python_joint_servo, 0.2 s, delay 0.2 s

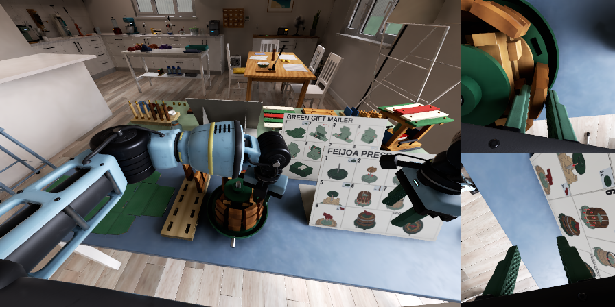R joints 123 74 -96 118 -87 91 -34, 419 -375 220, 0 -1 -100, 98 -22 0, 48. L joints 109 4 -93 86 -94 86 63, 459 -53 145, -1 0 -100, -33 -95 0, 21. Torso joints 431. Base. Camera 184 10 587, 73 9 -67, 12 -99 0
right.servo_j([2.149, 1.291, -1.681, 2.054, -1.518, 1.593, -0.592])
right.gripper.move(0.048)
left.servo_j([1.902, 0.075, -1.621, 1.507, -1.648, 1.507, 1.105])
left.gripper.move(0.021)
torso.move(0.431)
base.move(0.000, 0.000, 0.000)

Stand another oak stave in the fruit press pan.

right.servo_j([2.149, 1.290, -1.681, 2.054, -1.518, 1.593, -0.591])
left.servo_j([2.001, 0.137, -1.537, 1.551, -1.556, 1.604, 1.112])
left.gripper.move(0.032)
